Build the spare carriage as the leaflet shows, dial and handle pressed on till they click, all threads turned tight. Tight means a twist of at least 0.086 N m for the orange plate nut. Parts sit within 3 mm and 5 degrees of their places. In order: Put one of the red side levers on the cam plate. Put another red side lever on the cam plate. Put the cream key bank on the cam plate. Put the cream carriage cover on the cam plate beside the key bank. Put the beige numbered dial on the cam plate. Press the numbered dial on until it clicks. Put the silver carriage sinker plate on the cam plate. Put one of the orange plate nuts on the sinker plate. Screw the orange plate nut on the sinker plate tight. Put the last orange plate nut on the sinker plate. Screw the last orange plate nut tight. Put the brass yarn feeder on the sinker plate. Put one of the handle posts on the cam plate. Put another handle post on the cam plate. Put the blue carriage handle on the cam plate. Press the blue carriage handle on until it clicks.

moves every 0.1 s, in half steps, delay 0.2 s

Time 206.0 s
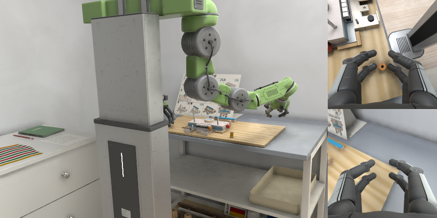C512 R642598655506564577600500492031t518476646i518523647m482523646r482477646e571561569 L501612672538581455424500435020t518518647i518481647m482481647r482518647e460555626

Lt500498500i500502500m500502500r500498500
Li500500501m500501500
Lm500501501
Li500498501
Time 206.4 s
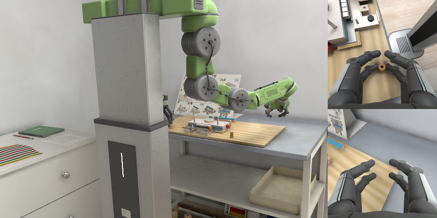C512 R642598655506564577600500492031t518476646i518523647m482523646r482477646e570561569 L501612672538581455424500436009t518513646i518488646m482484647r482515647e460555626

Lt500501500
Lm500503500
L499496498m500503499r500498499
L499492498
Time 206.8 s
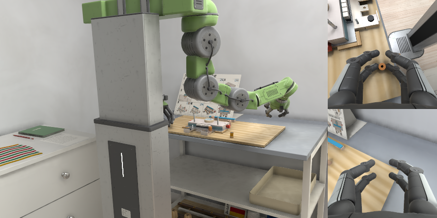C512 R642598655506564577600500492031t518476646i518523647m482523646r482477646e570561569 L501612672538581455424500436012t518514647i518486647m482484647r482516647e460555626

L505480502500498500500
L516464505500494500500r500497499
L531448510500490500500
L547438515500484500500m500503499
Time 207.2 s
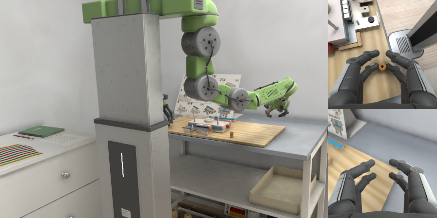C512 R642598655506564577600500492031t518476646i518523647m482523646r482477646e570561569 L502609673538581455424500435013t518515647i518486647m482485647r482516647e460553626

L558430518500480500500r500496499
L564428520502478499500
L566436516501478497500
L565448510499474498500
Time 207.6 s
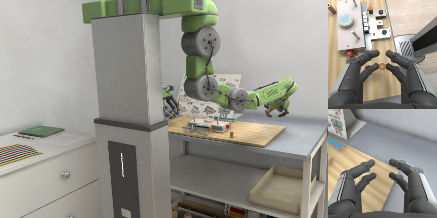C512 R642598655506564577600500492031t518476646i518523647m482523646r482477646e570561569 L513595676543581460433499426013t518515647i518486647m482485647r482516647e462547628

L560464501499470498500
L556480490501468497500
L551498481502466499500m500503498r500496498
L544510473500464500500m500504498r500495498
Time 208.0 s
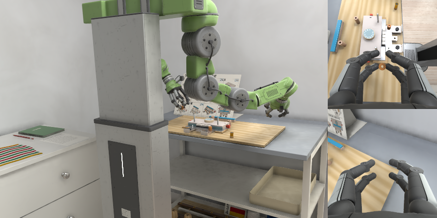C512 R642598655506564577600500492031t518476646i518523647m482523646r482477646e570561569 L529585678551581472452500412013t518515647i518486647m482485647r482515647e464547627

L534526463499464498500
L520546450501466497500
L507558446502468499500
L499560448502472499500
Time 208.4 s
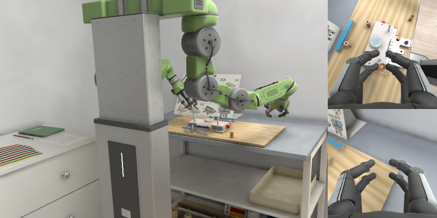C512 R642598655506564577600500492031t518476646i518523647m482523646r482477646e570561569 L537591671557581486476500403013t518515647i518486647m482485646r482515646e460553615

L497552461499480498500
L499538478499490498500m500505499
L500520491
hold
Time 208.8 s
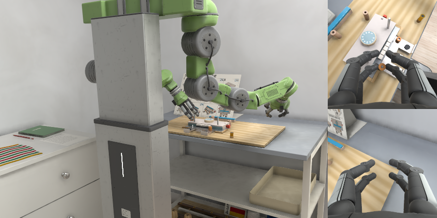C512 R642598655506564577600500492031t518476646i518523647m482523646r482477646e571561569 L537602663559581495491500400013t518515647i518486647m482485647r482515646e454557605

L497502499500500500500
Lr500495499
hold
hold
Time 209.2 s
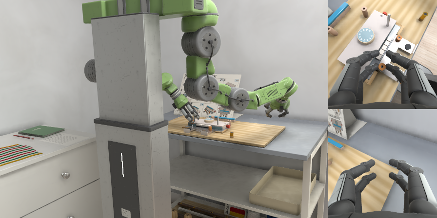C512 R642598655506564577600500492031t518476646i518523647m482523646r482477646e571561569 L537603662559581495492500400013t518515647i518486647m482485647r482515646e453557604

L499498498m500506498
hold
L499500498
L499502498
L498504497
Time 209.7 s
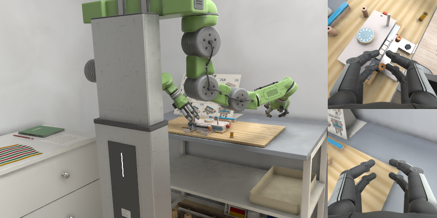C512 R642598655506564577600500492031t518476646i518523647m482523646r482477646e571561569 L537603662559581495492500400013t518515647i518486647m482485647r482515647e453557604

L499506498
L499508498
L497508499r500494498
L497506499
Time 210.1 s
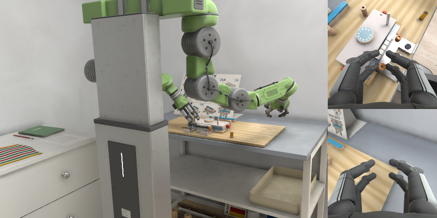C512 R642598655506564577600500492031t518476646i518523647m482523646r482477646e571561569 L537605662559581495492500400013t518515647i518486647m482485647r482515647e453558604

L497504499
hold
hold
hold
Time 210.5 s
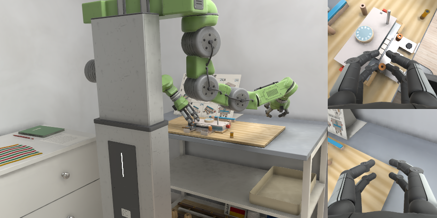C512 R642598655506564577600500492031t518476646i518523647m482523646r482477646e571561569 L537606662559581495492500400013t518515647i518486647m482485647r482515647e453558604

L499502498m500507498
L499506498m500507497
L498508501r500494497
L498508501t500502500i500497500m500504498r500496498
L499504498t500505500i500494500m500500498r500500498
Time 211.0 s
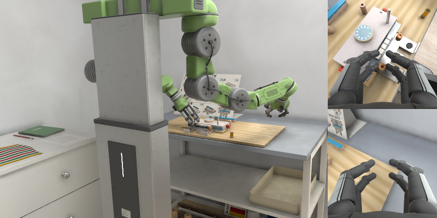C512 R642598655506564577600500492031t518476646i518523647m482523646r482477646e571561569 L537607662559581495492500400013t518515647i518486647m482485647r482515647e453559604

Lt500505500m500499498r500501498
L497498499m500499498r500502498
L497498499m500499499r500502499
Lm500498500r500503501
